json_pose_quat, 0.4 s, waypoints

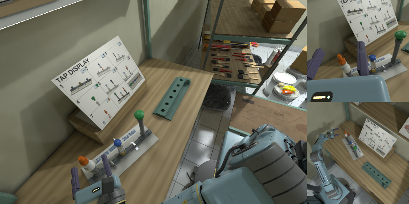R 545 384 314, 79 -61 10, -61 -79 3, 72. Camera 337 430 723, 33 -56 -76, -88 -47 -4
{"arm": {"position": [0.545, 0.384, 0.314], "rotation": [0.249, 0.636, -0.208, 0.700], "gripper": 0.072}}

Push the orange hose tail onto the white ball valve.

{"arm": {"position": [0.525, 0.368, 0.348], "rotation": [0.251, 0.636, -0.209, 0.699]}}
